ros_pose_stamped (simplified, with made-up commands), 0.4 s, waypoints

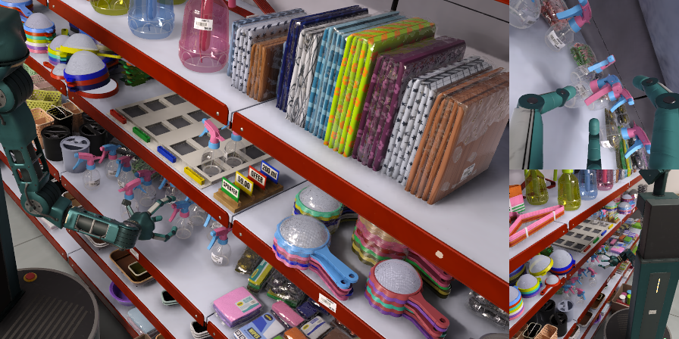R 433 247 109, 44 87 -24, 83 -28 48, 86, tips 0 -41 153, 63 37 152, -35 20 152. Base. Camera 940 -1126 1315, -14 82 -56, 96 25 12
pose: {position: {x: 0.4333, y: 0.2466, z: 0.1088}, orientation: {x: -0.542, y: -0.571, z: -0.591, w: 0.177}}
gripper: {position: 0.0864}
thumb: {thumb_x: 0.0000, thumb_y: -0.0405, thumb_z: 0.1526}
index: {index_x: 0.0634, index_y: 0.0366, index_z: 0.1523}
middle: {middle_x: -0.0352, middle_y: 0.0203, middle_z: 0.1522}
base: {forward: 0.0000, left: 0.0000, turn_left: 0.000}

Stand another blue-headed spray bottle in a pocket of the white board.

pose: {position: {x: 0.4601, y: 0.2958, z: 0.1085}, orientation: {x: -0.542, y: -0.571, z: -0.590, w: 0.177}}
gripper: {position: 0.0865}
thumb: {thumb_x: 0.0000, thumb_y: -0.0407, thumb_z: 0.1529}
index: {index_x: 0.0640, index_y: 0.0364, index_z: 0.1524}
middle: {middle_x: -0.0352, middle_y: 0.0205, middle_z: 0.1522}
base: {forward: 0.0003, left: 0.0000, turn_left: 0.000}
